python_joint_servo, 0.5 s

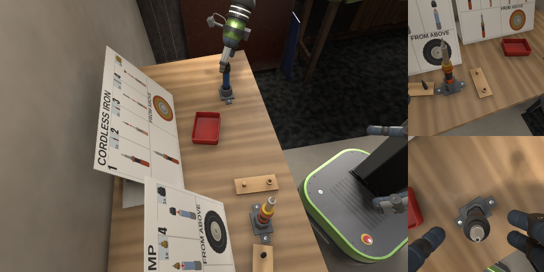R joints 53 9 79 39 -79 79, 424 -574 166, 12 -20 -97, -79 -61 3, 62, tips 0 -40 145, 12 39 147, -12 39 147. L joints -17 -9 104 63 -81 35, 458 -58 289, 55 -61 -57, -75 -66 0, 126, tips 0 75 145, 12 -74 147, -12 -74 147. Torso joints 838. Camera 786 -54 682, -23 -50 -84, -84 53 -9
right.servo_j([0.932, 0.157, 1.383, 0.687, -1.381, 1.379])
right.gripper.move(0.062)
right.move_thumb(0.000, -0.040, 0.145)
right.move_index(0.012, 0.039, 0.147)
right.move_middle(-0.012, 0.039, 0.147)
left.servo_j([-0.296, -0.160, 1.823, 1.092, -1.408, 0.603])
left.gripper.move(0.126)
left.move_thumb(0.000, 0.075, 0.145)
left.move_index(0.012, -0.074, 0.147)
left.move_middle(-0.012, -0.074, 0.147)
torso.move(0.838)

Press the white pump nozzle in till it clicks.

right.servo_j([0.943, 0.286, 1.121, 0.708, -1.325, 1.606])
